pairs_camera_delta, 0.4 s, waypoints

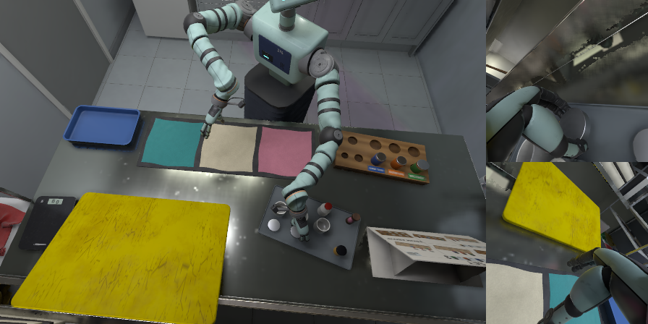R -118 -137 1023, -1 44 90, -68 65 -33, 81, tips 13 -10 103, 18 89 104, 3 90 105. L 212 274 976, -1 44 90, -47 -79 38, 43, tips 12 -11 104, 18 -67 105, 3 -67 105. Base. Camera 1055, 1 -44 -90

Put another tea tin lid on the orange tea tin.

R: position x=+0 y=+0 z=+1 rotation rx=+0.1 ry=+0.0 rz=+0.0 | L: position x=+15 y=-38 z=-55 rotation rx=+0.1 ry=+0.2 rz=+0.5 grip=-15 thumb thumb_x=+1 thumb_y=-21 thumb_z=-4 index index_x=-1 index_y=+13 index_z=-2 middle middle_x=+1 middle_y=+6 middle_z=-1 | base forward=+0 left=+0 turn_left=+0.0
